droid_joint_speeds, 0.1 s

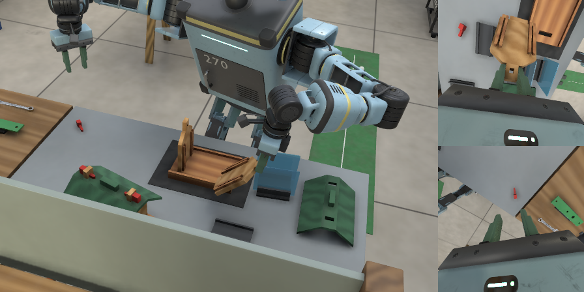R joints 134 62 -91 104 -76 103 -21, 464 -345 242, 0 1 -100, 91 -42 0, 40. L joints 121 63 -84 108 -79 93 -29, 472 310 186, 4 -15 -99, -97 -26 0, 24. Torso joints 431. Base. Camera 1329 632 1022, -67 -35 -65, -51 86 6

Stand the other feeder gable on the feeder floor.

[0.05, 0.01, 0.03, 0.01, 0.02, 0.04, 0.01, 0.64, 0.92, -0.96, -0.74, 0.18, 0.31, 0.70, 1.07, 1.00, -0.014, 0.000, 0.000, 0.00]
